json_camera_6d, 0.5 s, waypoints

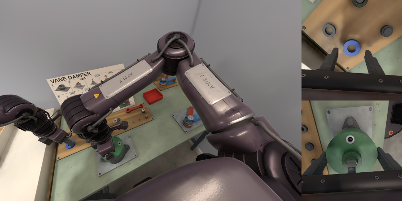R -179 215 460, 0 69 73, 46 64 -61, 103. L -439 215 522, 0 69 73, 95 23 -22, 57. Base. Camera 572, 0 -69 -72
{"right": {"position": [-0.179, 0.215, 0.460], "rotation": [0.887, -0.334, 0.319, 0.462, 0.644, -0.610], "gripper": 0.103}, "left": {"position": [-0.439, 0.215, 0.522], "rotation": [0.316, -0.689, 0.652, 0.949, 0.228, -0.219], "gripper": 0.057}, "base": [0.000, 0.000, 0.000]}

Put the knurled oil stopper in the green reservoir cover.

{"right": {"position": [-0.179, 0.206, 0.451], "rotation": [0.894, -0.325, 0.308, 0.447, 0.648, -0.616], "gripper": 0.110}, "left": {"position": [-0.439, 0.215, 0.523], "rotation": [0.316, -0.688, 0.653, 0.949, 0.228, -0.219], "gripper": 0.057}, "base": [0.000, 0.000, 0.000]}
